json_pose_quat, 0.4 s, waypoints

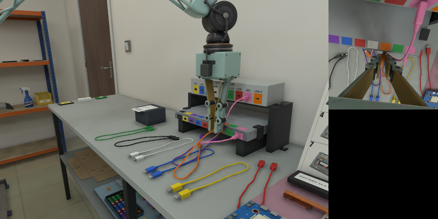R 829 -427 96, -1 0 -100, 1 -100 0, 12. Camera 268 -917 343, 56 79 -25, 81 -59 -4
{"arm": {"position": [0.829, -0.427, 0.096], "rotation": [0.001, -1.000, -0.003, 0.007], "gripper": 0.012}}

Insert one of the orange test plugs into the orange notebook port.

{"arm": {"position": [0.841, -0.427, 0.095], "rotation": [0.000, -1.000, -0.004, -0.001], "gripper": 0.000}}
